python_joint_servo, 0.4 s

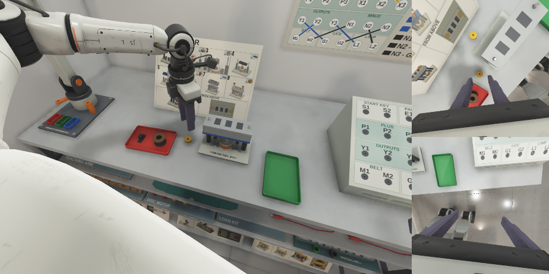R joints 121 64 -100 123 -69 98 -121, 350 -267 255, 0 0 -100, 0 -100 0, 128. L joints 102 54 -111 95 -84 78 8, 486 306 107, 0 0 -100, -53 -85 0, 45. Torso joints 347. Base. Head 29 49. Camera 138 38 532, 57 32 -76, 49 -87 0
right.servo_j([2.108, 1.124, -1.744, 2.153, -1.206, 1.704, -2.108])
right.gripper.move(0.128)
left.servo_j([1.773, 0.935, -1.929, 1.663, -1.469, 1.365, 0.133])
left.gripper.move(0.045)
torso.move(0.347)
base.move(0.000, 0.000, 0.000)
head.move(0.513, 0.860)

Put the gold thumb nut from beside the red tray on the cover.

right.servo_j([2.107, 1.124, -1.745, 2.155, -1.208, 1.703, -2.107])
left.servo_j([1.662, 0.916, -1.990, 1.624, -1.532, 1.222, 0.562])
head.move(0.512, 0.859)
